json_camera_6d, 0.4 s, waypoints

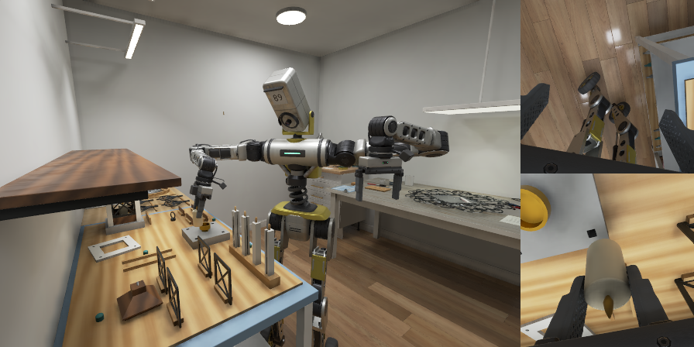R -261 166 977, -21 98 2, 55 13 -83, 38. L 360 69 724, 1 99 17, -99 4 -13, 110. Base. Camera 486, -1 -99 -17
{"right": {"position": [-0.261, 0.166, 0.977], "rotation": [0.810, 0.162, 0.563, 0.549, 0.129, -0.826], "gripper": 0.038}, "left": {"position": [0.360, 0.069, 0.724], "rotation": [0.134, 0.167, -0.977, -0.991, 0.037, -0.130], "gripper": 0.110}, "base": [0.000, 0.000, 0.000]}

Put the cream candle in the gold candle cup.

{"right": {"position": [-0.258, 0.154, 1.062], "rotation": [0.812, 0.156, 0.563, 0.548, 0.133, -0.826], "gripper": 0.028}, "left": {"position": [0.360, 0.069, 0.724], "rotation": [0.134, 0.166, -0.977, -0.991, 0.037, -0.129], "gripper": 0.110}, "base": [0.000, 0.000, 0.000]}
